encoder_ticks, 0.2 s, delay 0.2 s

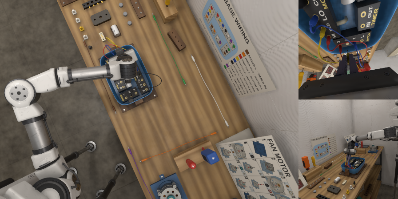R joints -59 104 99 106 -67 -88 -109, 792 173 978, 29 50 -81, -87 50 -1, 8. Torso joints 672. Base. Camera 621 -109 1943, 8 5 -100, 58 -82 0
1375,3228,3179,3252,1290,1051,803,8,672,0,0,2048

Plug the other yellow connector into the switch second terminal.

1377,3216,3194,3253,1305,1060,792,0,672,0,0,2048
